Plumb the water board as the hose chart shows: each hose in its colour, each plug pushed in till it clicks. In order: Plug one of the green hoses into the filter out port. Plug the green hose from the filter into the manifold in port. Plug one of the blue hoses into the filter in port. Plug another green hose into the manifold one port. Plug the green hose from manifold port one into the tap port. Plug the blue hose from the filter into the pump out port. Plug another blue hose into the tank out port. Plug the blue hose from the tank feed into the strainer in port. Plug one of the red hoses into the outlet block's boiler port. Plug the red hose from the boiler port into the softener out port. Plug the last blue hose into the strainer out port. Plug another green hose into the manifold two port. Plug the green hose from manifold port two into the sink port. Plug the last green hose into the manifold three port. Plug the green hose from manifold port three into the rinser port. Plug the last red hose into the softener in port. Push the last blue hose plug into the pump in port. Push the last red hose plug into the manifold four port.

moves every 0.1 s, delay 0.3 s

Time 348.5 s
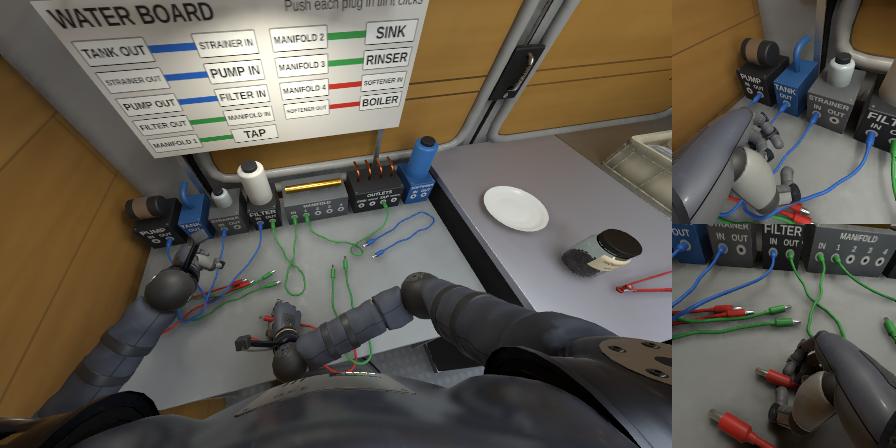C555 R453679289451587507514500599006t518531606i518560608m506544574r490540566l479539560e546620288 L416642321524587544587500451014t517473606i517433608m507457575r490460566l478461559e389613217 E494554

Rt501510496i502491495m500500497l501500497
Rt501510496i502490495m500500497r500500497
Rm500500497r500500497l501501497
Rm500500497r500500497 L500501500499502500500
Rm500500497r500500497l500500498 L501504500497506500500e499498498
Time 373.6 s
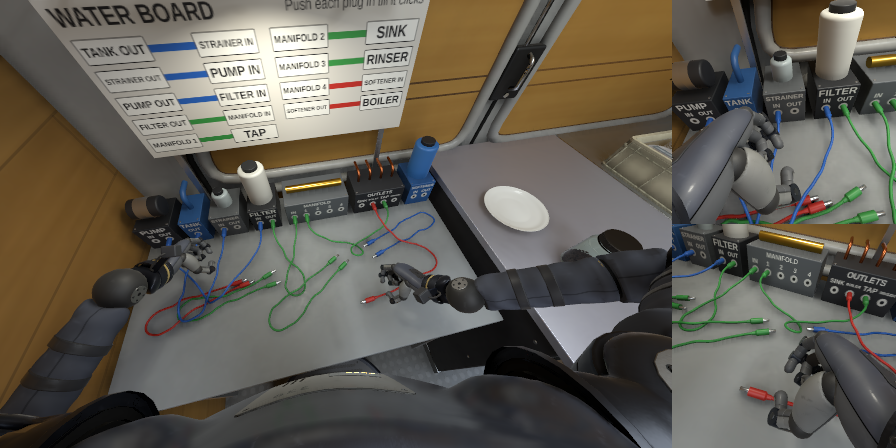C555 R534661305452587486472500596014t517527606i518567608m506544575r490540566l478539560e627570279 L416642321544587523545500411014t517473606i517433608m507457575r490460566l478461559e386608209 E494554

R493509499500499500500
R487518497e490519508
R486523497500498500500e488524506
R487525497e487523507
R491523498500499500500
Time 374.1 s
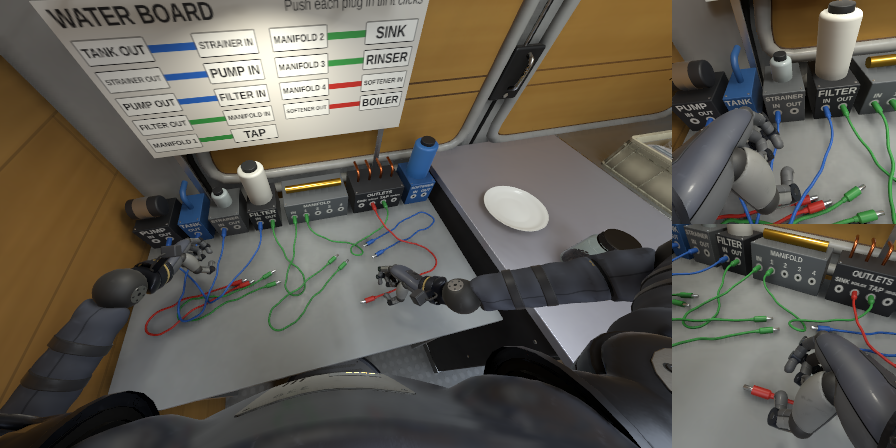C555 R531665304452587485471500596014t517527606i518567608m506544575r490540566l478539560e624574281 L415642321544587523545500411014t517473606i517433608m507457575r490460566l478461559e386608209 E494554

R495519499
R498516499
R500514499
R501508500
hold
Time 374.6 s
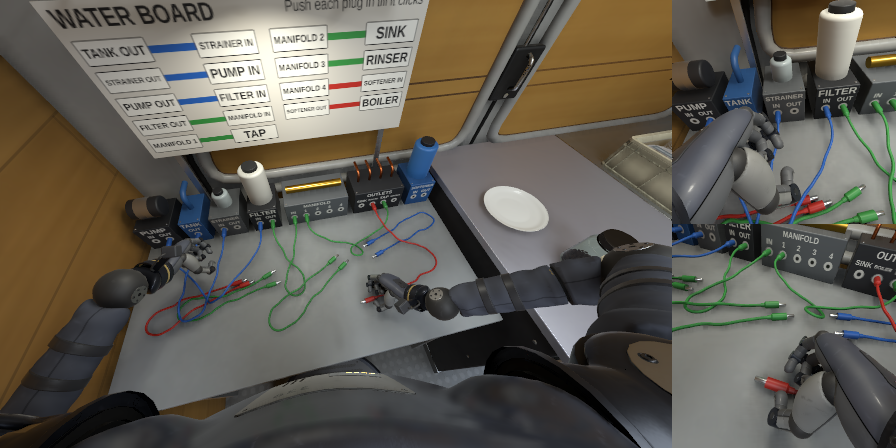C555 R527676303452586484469500595014t517527606i518567608m506544575r490540566l478539560e619583283 L415642321544587523545500411014t517473606i517433608m507457575r490460566l478461559e386608209 E494554

hold
R500501500t500504500i500496500
Rt500505500i500495500
hold
Ri501495500
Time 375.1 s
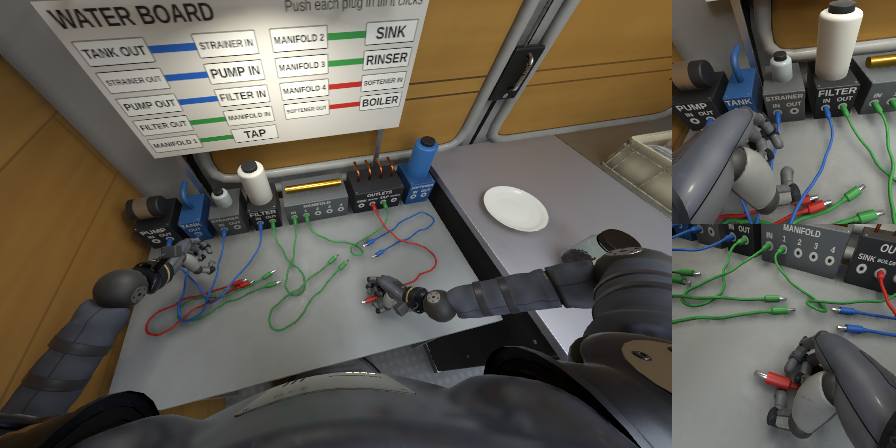C555 R527679303452587484469500595013t518527606i518566608m506544575r490540566l478539560e618586283 L415642321544587523545500411014t517473606i517433608m507457575r490460566l478461559e386608209 E494554

Rt499497500
Ri500495500
Ri500495500
hold
Ri501495501
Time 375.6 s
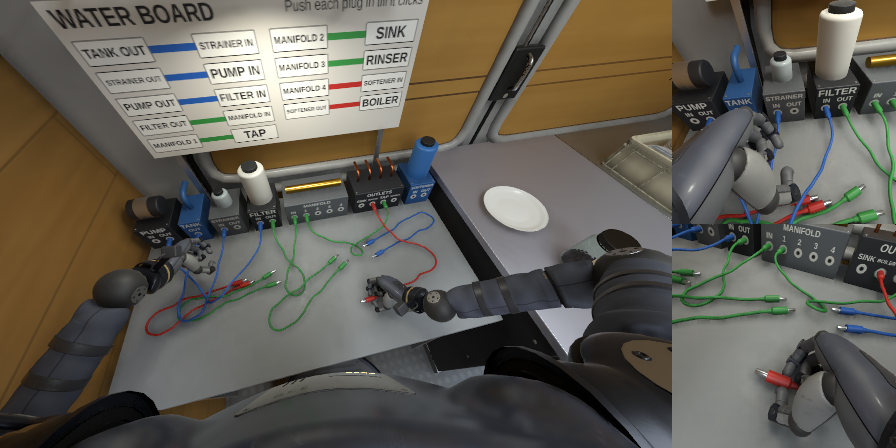C555 R527679303452587485469500595007t518530606i519559608m506544575r490540566l478539560e618586283 L415642321544587523545500411014t517473606i517433608m507457575r490460566l478461559e386608209 E494554

R501498499t500503500i501497499m500500499r500500499l500500499
R501487499t500509498i501493496m500500497r500500497l500500497
R501472501t501514495i502490493l501500497
R504461504500503500500t501508497i501493496m500500497r500500497e512472500
R510457508500507500500t500505497i501494496m500500497r500500497l501501498e515469495
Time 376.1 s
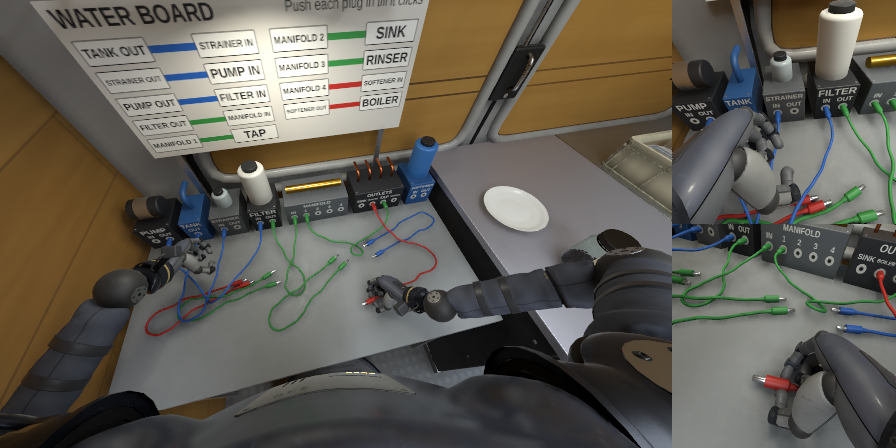C555 R527676303452587484469500595005t517530606i519555608m506544574r490540565l478539559e619584282 L415642321544587523545500411014t517473606i517433608m507457575r490460566l478461559e386608209 E494554

R520459517499514500500i501492496m500500497r500500497l501500498e518470486
R530465525499521500500t500506497i502490495m500500497r500500497l500500498e519474479
R538472530500526500500t500507496i502489494m500500497r500500497l500500498e516479477
R541478534500529500500t501508495i503487492m500500497l500500498
R542481536500530500500t501510494m500500497r500501497l500501498
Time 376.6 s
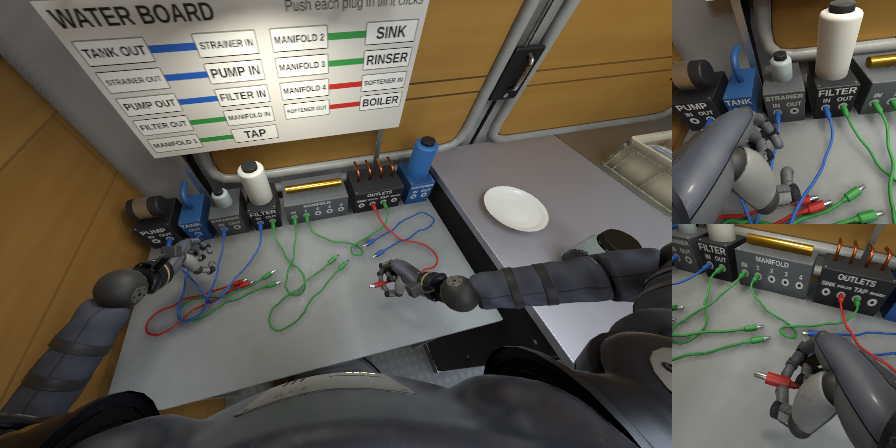C555 R536655311450587494490501599003t518533607i518557609m507544569r490540560l479540555e628569277 L415642321545587523545500411014t517473606i517433608m507457575r490460566l478461559e386608209 E494554

R541483536500530500500t501511494i503485491m500500497l500501498
R541490538499530500500m500500497
R541498541498530500500m500501498r499501499l500501499
R539506544497529500500e492502519
R537514546496529501500e488505526
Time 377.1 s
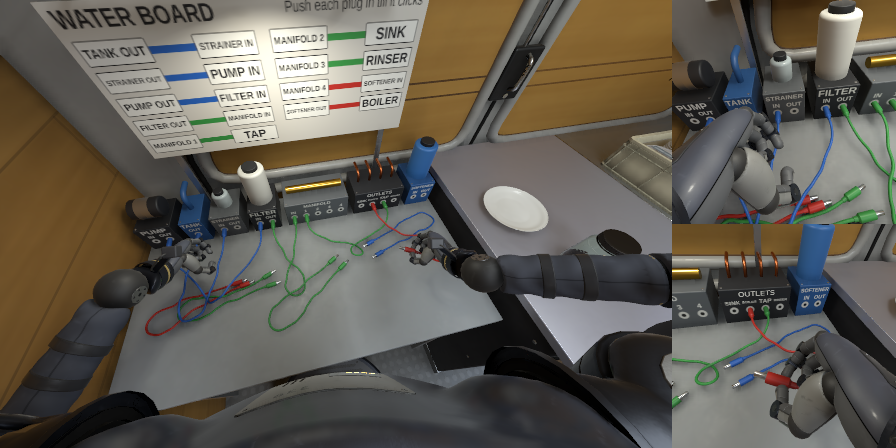C555 R557646329454587519540501592002t518533606i519557609m507544564r490541557l479541552e632563269 L415642321544587523545500411014t517473606i517433608m507457575r490460566l478461559e386608209 E494554

R536517546496528501500i502486491r500502499e485508528
R536519545496527502500e483508529
R534519545496526502500
R530519544496524502500
R522520542497519502500
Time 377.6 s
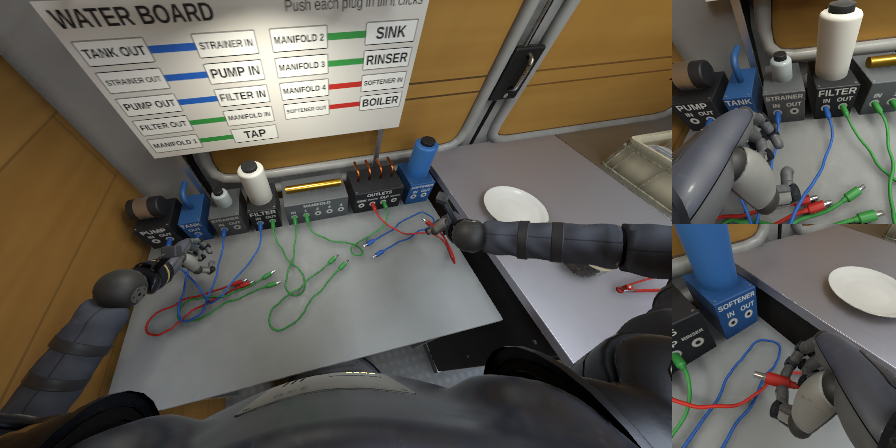C555 R579651354467588535582508557003t518533607i519557609m507545563r490543556l478542551e628565279 L415642321544587523545500411014t517473606i517433608m507457575r490460566l478461559e386608209 E494554

R514520540498514501500
R505519537498508500500e470513528
R499518533498504499500e468513527
R496515529
R495513522
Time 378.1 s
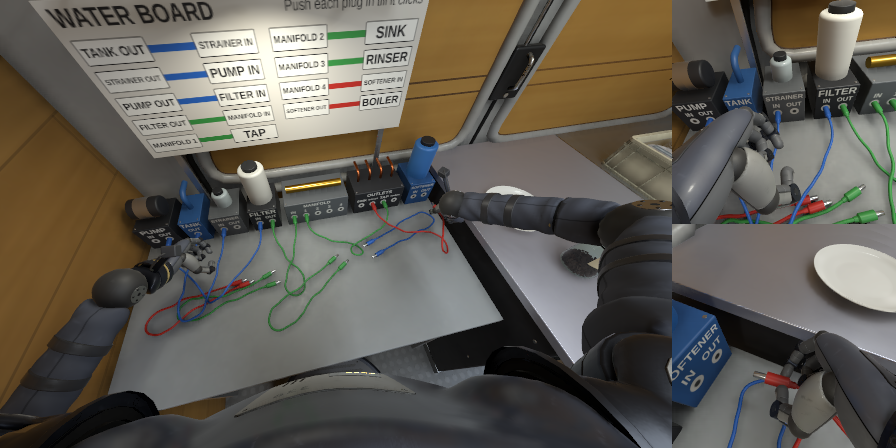C555 R592663380477589540596515522003t518533607i519557609m507545563r490543556l478542551e612573298 L415642321544587523545500411014t517473606i517433608m507457575r490460566l478461559e386608209 E494554

R496507512
R498502503500500500500
R500500500t501509494i502487492
Rt501505497i501491495l500500499
Rt500503497i501492496
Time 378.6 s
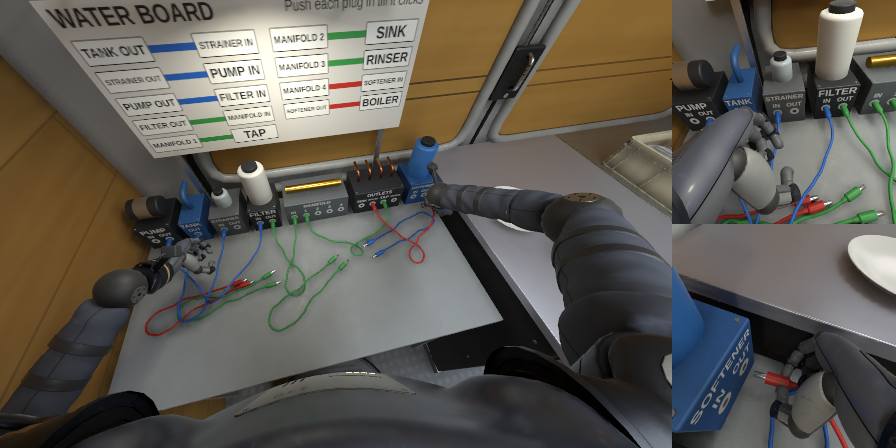C555 R591669390478589539597514521003t518533607i519557609m507545563r490543556l478542551e602578304 L415642321544587523545500411014t517473606i517433608m507457575r490460566l478461559e386608209 E494554

R499499504498504499500
R499498508496507499500
R498498508498505499500t500504497i502491495
R498499506t500503497i502492495
R498499505500501500500
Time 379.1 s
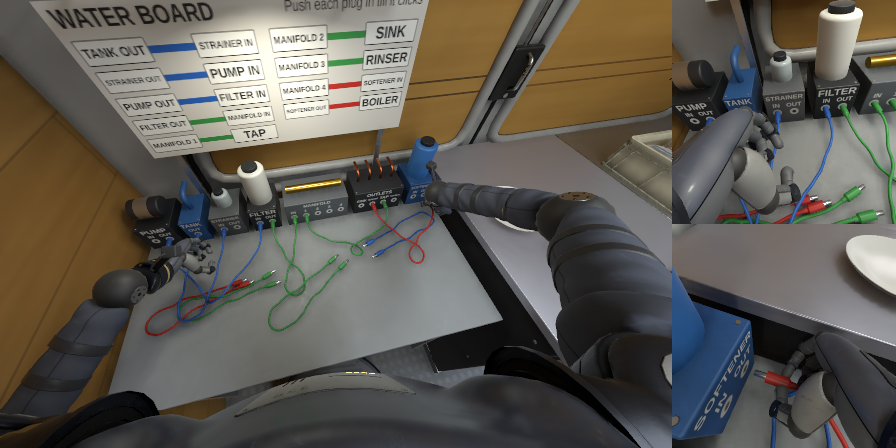C555 R590669392481591538598514515003t519533607i518557609m507545563r490544555l478542550e598579307 L415642321544587523545500411014t517473606i517433608m507457575r490460566l478461559e386608209 E494554

R500499505
R499500504
hold
hold
Ri501491495
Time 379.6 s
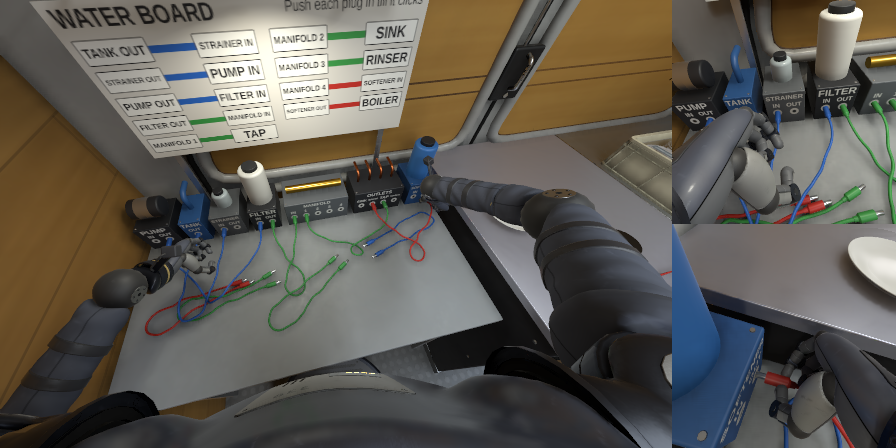C555 R590668395482591538598514513003t519533606i519557609m507545563r490544555l478542550e595579308 L415642321544587523545500411014t517473606i517433608m507457575r490460566l478461559e386608209 E494554

R501500501501500500500t500504497i501490495l501500501
R500500502505501501500t500508496i502488493r500500501
R499500503509502502500t501509495i503486492
R498500507507502501500t501512493i503484490
R497500509t501510495i502487492
R498500506t501503498i501495498
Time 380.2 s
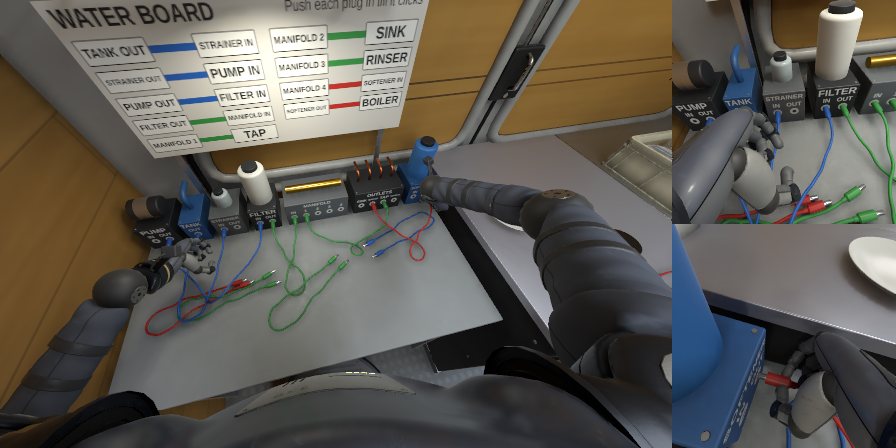C555 R590668395482589543598514513003t518533606i519557609m507545563r490544556l478542551e596580307 L415642321544587523545500411014t517473606i517433608m507457575r490460566l478461559e386608210 E494554

R499500500501499501500t501499500i500501500
R501500494501495501500t501497500i499502500e512494495
R504501488501491500500t501497501i500502500e518492492
R504501490t500498500
R501501495500498500500i500502500m500500501r500499501l500500501
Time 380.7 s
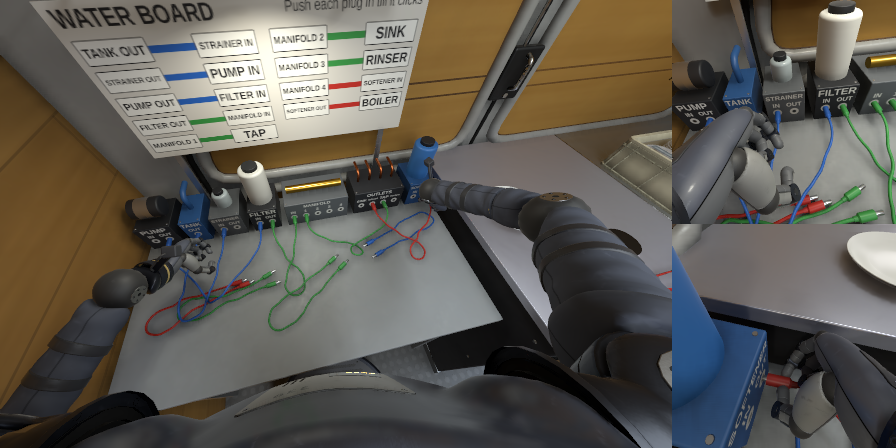C555 R590668397482586547598514512004t517533607i519558609m507545563r490544556l478542551e596581307 L415642321544587523545500411014t517473606i517433608m507457575r490460566l478461559e386608209 E494554

Rt500502499i499502499m500499505r500498503l500499501
Rt500505499i500494499m500498511r500497509l501497508
R500500501t500505499i500494499
Rt500505500i501495500
Rt500499500i500499500
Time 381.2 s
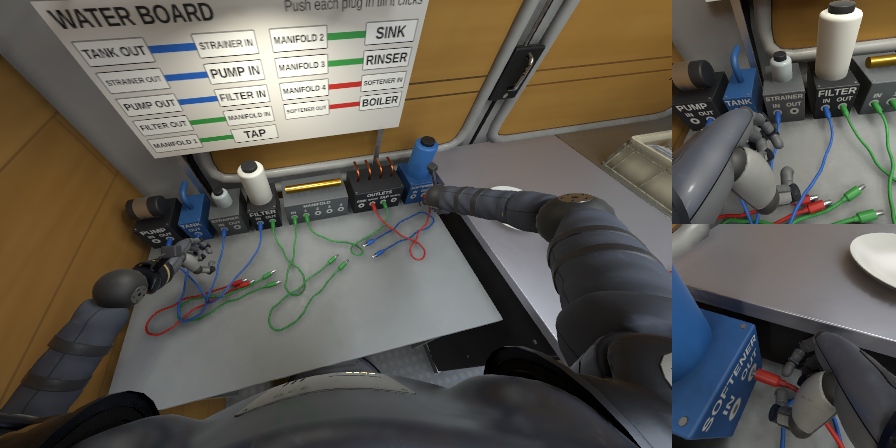C555 R590669393478586546597514521008t517530607i518561609m507545565r490542558l478541552e601579305 L415642321544587523545500411014t517473606i517433608m507457575r490460566l478461559e386608210 E494554

Rt501507496i501492495m500501499r500500499l500501499
Rt502515491i503484489m500500497r500500497l500500498
Rt503517490i504484488m500500497l501500497
Rt503517490i504483488m500500497r500500497l501500497
R499499502t503519489i504481487m500500497r500500497
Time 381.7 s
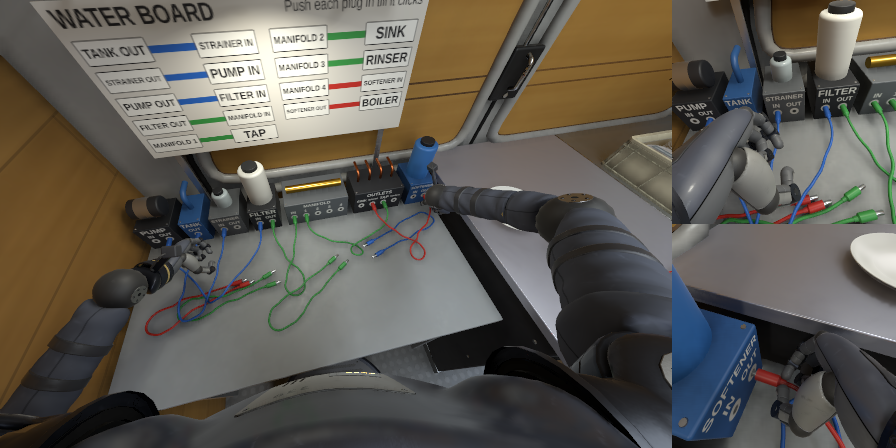C555 R590669393478586546597514521000t517535606i519555608m507544573r490540565l479539559e601579305 L415642321544587523545500411014t517473606i517433608m507457575r490460566l478461559e386608209 E494554

R497498506t504521487i505479485m500500497r500500497l500500498
R496498510t504522486i505479484m500500497r500500497l500500498
R494497514m500500497l500501498
R493496516i505478483m500500497r500501497l500501498
R494497514
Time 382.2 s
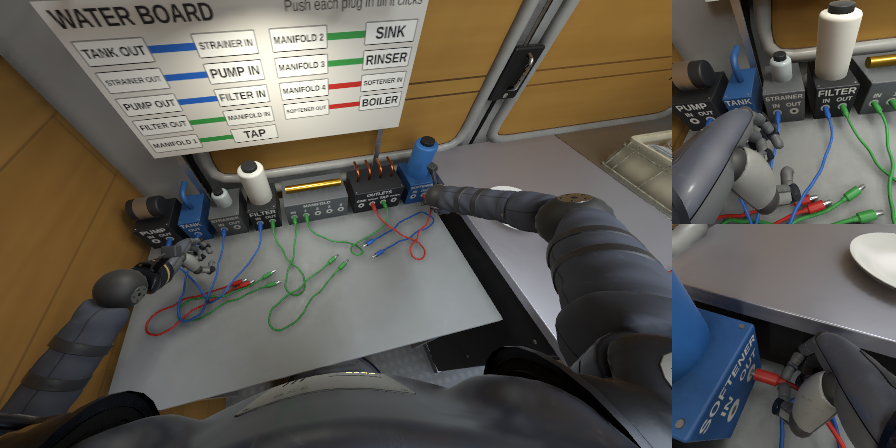C555 R590669393478586546597513520000t517536606i519554608m507543568r490540561l479539555e600579305 L415642321544587523545500411014t517473606i517433608m507457575r490460566l478461559e386608210 E494554

R494497512501499501500t504522485m500501498l500501499 L499501502
R496498505
R499499499r499501499l500501499
R499500498
R500499498 L500501500
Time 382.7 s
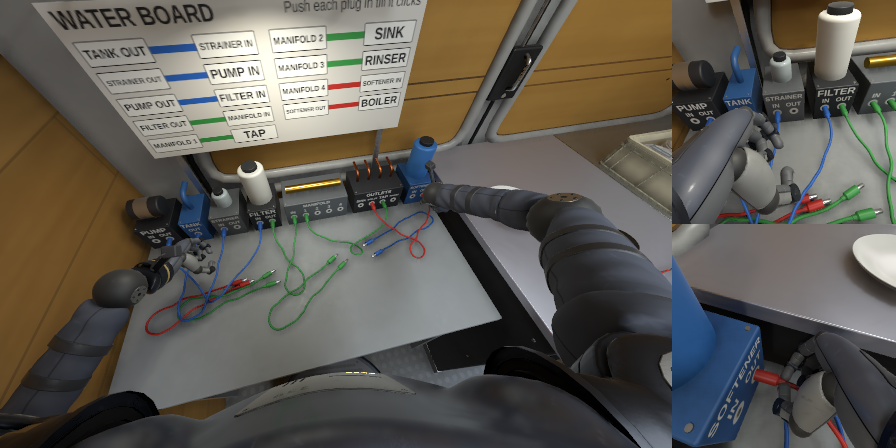C554 R590669396478586546597513520000t517537606i519554608m507544564r490541557l479540552e598580307 L415642321544587523545500411014t517473606i517433608m507457575r490460566l478461559e385608210 E494554

Rt504523484m500501499r500502499
R500499499 L501500500
hold
R501500499 L501500499
R501499499t503516490i504485488m500499503r500499502l500500501 L508498491
